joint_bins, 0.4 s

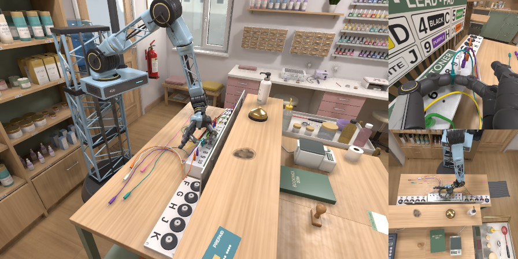R joints -9 53 12 114 -107 70 -107, 761 -9 100, 57 -71 -41, -78 -62 0, 4, tips 0 -16 159, 30 94 176, 0 11 160, -30 107 171. Torso joints 592. Camera 1168 -727 682, -46 72 -52, 83 56 4

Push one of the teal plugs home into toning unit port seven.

127 129 128 128 128 129 129 0 128 128 128 128 128 128 128 128 128 128 128 128 128
